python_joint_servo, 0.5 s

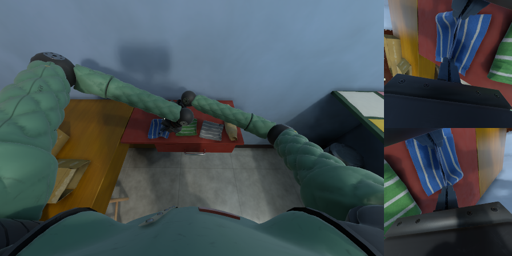R joints 52 24 -69 100 76 -57 -113, 704 163 820, -2 70 -71, 8 71 70, 3. L joints 89 29 -121 118 66 -107 86, 608 176 816, 16 68 -71, -8 -71 -70, 3. Torso joints 681. Base. Head 0 52. Camera 140 1 1433, 61 0 -79, 0 -100 0
right.servo_j([0.904, 0.418, -1.212, 1.746, 1.321, -1.003, -1.976])
right.gripper.move(0.003)
left.servo_j([1.560, 0.503, -2.114, 2.067, 1.152, -1.871, 1.509])
left.gripper.move(0.003)
torso.move(0.681)
base.move(0.000, 0.000, 0.000)
head.move(-0.001, 0.900)

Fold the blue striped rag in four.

right.servo_j([0.854, 0.449, -1.207, 1.737, 1.324, -0.944, -2.036])
right.gripper.move(0.000)
left.servo_j([1.556, 0.423, -2.178, 2.016, 1.163, -1.839, 1.550])
left.gripper.move(0.000)
head.move(0.001, 0.899)
